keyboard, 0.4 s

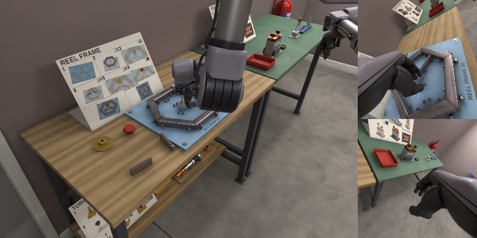R 676 500 1131, 0 100 0, 18 0 98, 36, tips 15 21 124, 23 73 125, 5 73 126, -11 40 66, -27 38 59. L 40 595 879, -2 100 2, -12 2 -99, 18, tips 15 -31 124, 22 -64 125, 5 -64 125, -11 -40 66, -27 -38 59. Base. Camera 1546, 0 62 79, 100 -1 0

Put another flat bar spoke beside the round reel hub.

L> a28 r1 s55 k1 e17
